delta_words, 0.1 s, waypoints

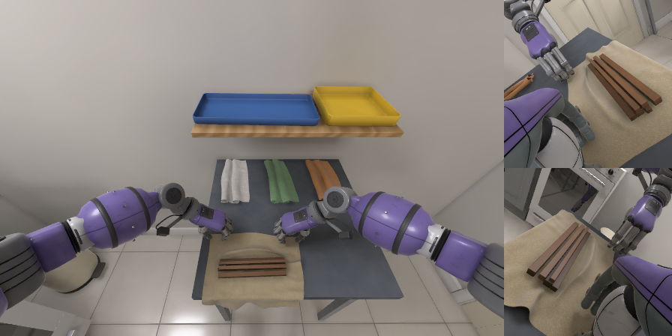R 124 605 284, 0 100 0, -100 0 0, 30, tips 15 24 124, 21 69 125, 4 69 125, -12 70 122. L -116 605 293, 0 100 -1, -100 0 0, 30, tips 15 -25 124, 21 -70 125, 4 -69 125, -13 -70 122. Base. Head 0 45. Camera 631, 0 70 71, 100 0 0

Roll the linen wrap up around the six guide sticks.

R right 2 down 4 tipaway 0 open 1t500500500i500501500m500500500r500501500 L left 1 down 5 away 1 tipaway 0 close 1t500500500i500500500m500500500r500500500 B500500500 E500498
